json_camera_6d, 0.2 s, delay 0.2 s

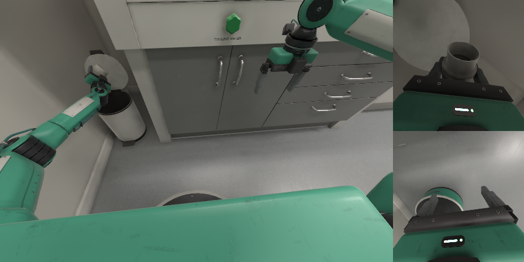R 267 -146 450, 0 61 79, 100 -8 6, 110. L -578 -342 767, -39 -80 46, -40 -30 -86, 65. Camera 948, 0 -61 -80
{"right": {"position": [0.267, -0.146, 0.450], "rotation": [-0.099, -0.790, 0.605, 0.995, -0.079, 0.060], "gripper": 0.110}, "left": {"position": [-0.578, -0.342, 0.767], "rotation": [-0.827, 0.523, 0.207, -0.405, -0.297, -0.865], "gripper": 0.065}}

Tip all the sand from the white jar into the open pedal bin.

{"right": {"position": [0.267, -0.146, 0.449], "rotation": [-0.099, -0.791, 0.604, 0.995, -0.079, 0.060], "gripper": 0.110}, "left": {"position": [-0.567, -0.379, 0.692], "rotation": [-0.912, 0.135, -0.388, 0.188, -0.704, -0.685], "gripper": 0.056}}
